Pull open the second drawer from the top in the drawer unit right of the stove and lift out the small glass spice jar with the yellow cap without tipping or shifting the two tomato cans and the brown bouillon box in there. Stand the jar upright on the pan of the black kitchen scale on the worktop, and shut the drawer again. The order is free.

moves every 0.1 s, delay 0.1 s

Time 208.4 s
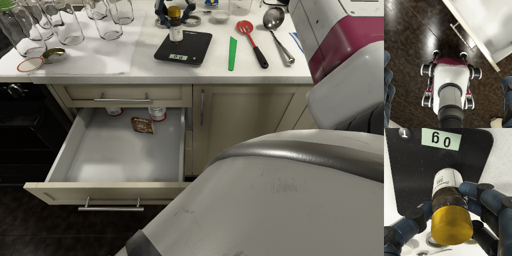C551 R486569417500598520400500499035t500475644i523522646m500528647r477513644e546523355 L413540295500600500571500571126t500576645i523426647m500426647r477426647e446464224

R511500521
R506500512
hold
hold
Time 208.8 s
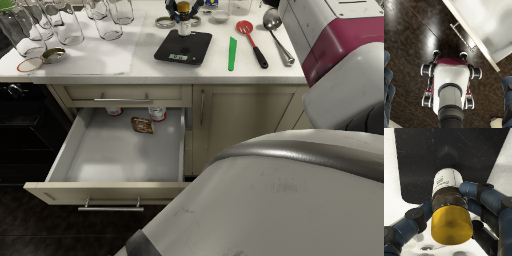C551 R493570429500598520400500499035t500475644i523522646m500528647r477513644e541524356 L413540295500600500571500571126t500576645i523426647m500426647r477426647e446465225

hold
R500505500
R500510500
R500511500
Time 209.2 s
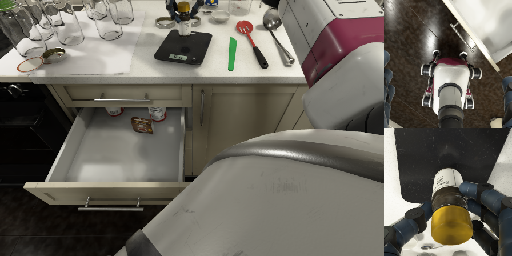C551 R493571430500598521400500499035t500475644i523522646m500528647r477513644e542524356 L413540295500600500571500571126t500576645i523426647m500426647r477426647e446465225

R500509500
R500508499
R500508499t500512496i500493498m500485496
R500505500t500504499i500498499m500495499
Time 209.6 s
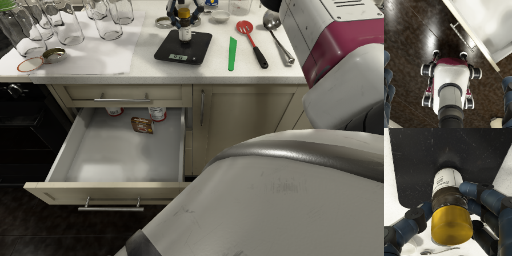C551 R493575430500598521400500499035t500475644i523522646m500528647r477513644e543526356 L413540295500600500571500571126t500576645i523426647m500426647r477426647e446465225

Rt500499500i500501500m500501500r500501500
Rt500498500i500502500m500502500r500503500
Rt500497500i500503500m500503500r500504500
Rt500496500i500505500m500504500r500505500
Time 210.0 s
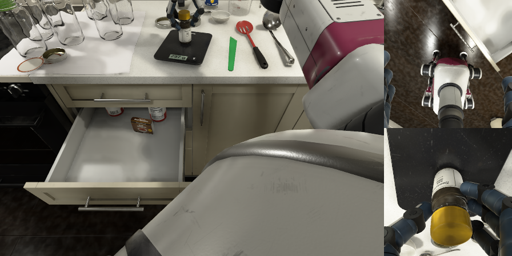C551 R493576430500598521400500499039t500473644i523523646m500530647r477514644e543526356 L413540295500600500571500571126t500576645i523426647m500426647r477426647e446465225

Rt500491500i500510500m500507500r500514502
Rt500491500i500508500m500503499r500515502
Rt500495500m500500499
Rr500507501
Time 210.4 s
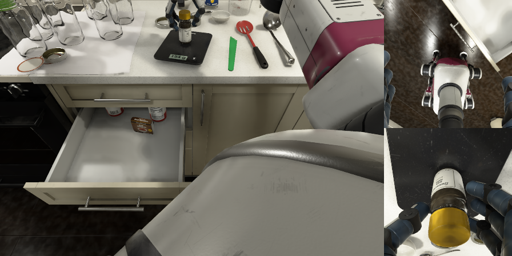C551 R493576430500598521400500499051t500467644i523531646m500535647r477525645e543526356 L413540295500600500571500571126t500576645i523426647m500426647r477426647e446465225

hold
Rm500499500
Rr500501500
hold
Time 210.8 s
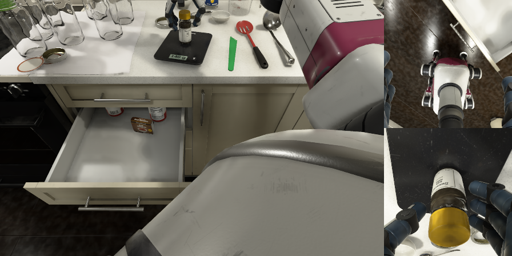C551 R493576430500598521400500499051t500465644i523533646m500534646r477532646e543526356 L413540295500600500571500571126t500576645i523426647m500426647r477426647e446465225

hold
R500494500t500492500i500508500m500508500r500509500
R500485500
R499473500
R499465497500499500500t500505500i500495500m500495500r500495500
